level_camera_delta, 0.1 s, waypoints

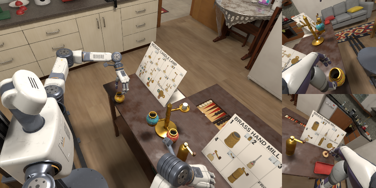R 188 733 258, 0 100 0, 98 0 21, 96, tips 15 -12 123, 21 106 124, 4 106 125, -13 107 122, -28 104 102. L -146 938 938, -22 95 -21, -70 0 71, 57, tips 15 -10 124, 24 -82 126, 6 -83 125, -10 -40 66, -21 -39 59. Base. Camera 1044, 0 72 69, 100 0 0

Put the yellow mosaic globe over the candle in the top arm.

R500500501 L495520495500500500491t500495500i500505500m500505500r500499499l500500500 B500500500
